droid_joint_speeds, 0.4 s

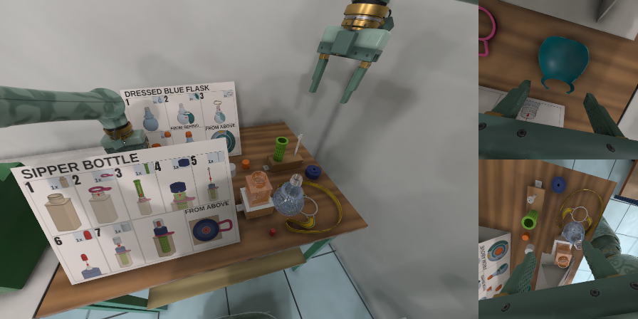R joints 139 39 -115 73 -97 123 46, 543 -271 1136, -9 13 -99, -84 -54 1, 70. L joints 120 29 -138 66 149 -81 53, 606 296 886, -7 0 -100, -14 99 1, 82. Torso joints 257. Base. Camera 182 -10 1294, 70 -8 -71, -12 -99 0

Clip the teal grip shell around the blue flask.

[-0.01, 0.00, 0.00, 0.00, 0.00, -0.01, 0.00, 0.36, -0.33, 0.11, 0.35, -0.02, -0.39, 0.02, 0.10, 0.28, 0.003, 0.000, 0.000, 0.000]
